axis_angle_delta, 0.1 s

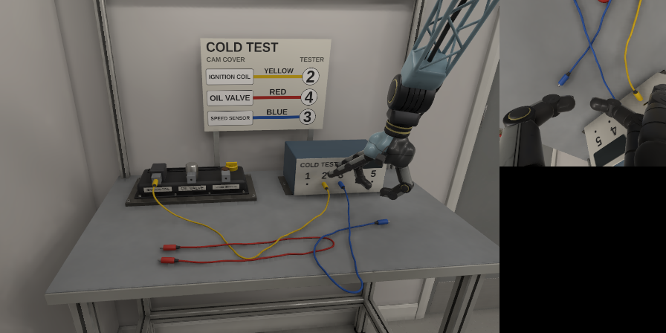R 650 -343 91, 17 -1 -98, 94 32 16, 24, tips 0 -25 158, 30 122 159, 0 22 160, -30 125 157. Camera 162 384 498, 77 -50 -39, -54 -84 1

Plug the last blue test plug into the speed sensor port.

position: -3.0 0.2 -0.1; rotation: 0.06 0.21 -0.98 16.4; gripper: 2.4; thumb: 0.0 0.0 0.0; index: 0.0 0.4 -0.4; middle: 0.0 0.0 0.0; ring: 0.0 0.0 0.0
